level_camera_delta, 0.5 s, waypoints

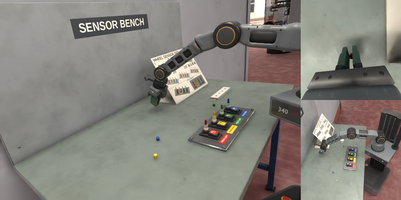R -26 384 1012, -32 91 27, 65 0 76, 12. Base. Camera 435, -4 34 94, 99 13 0

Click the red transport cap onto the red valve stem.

R590432349500500500488 B500500500
